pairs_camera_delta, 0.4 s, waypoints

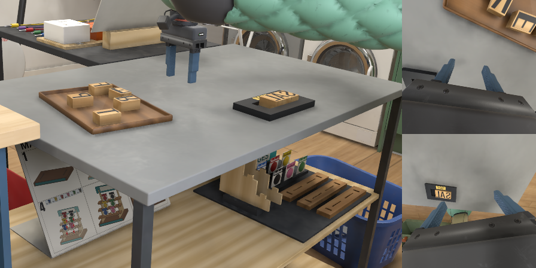R 223 -436 1461, -8 93 35, 36 -30 88, 110. L -48 -144 1304, -7 93 35, -72 -29 63, 64. Base. Camera 404, 8 -93 -35

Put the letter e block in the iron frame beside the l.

R: position x=+0 y=+0 z=+0 rotation rx=+0.1 ry=+0.0 rz=+0.0 | L: position x=-138 y=+7 z=-8 rotation rx=-0.2 ry=+0.9 rz=+0.9
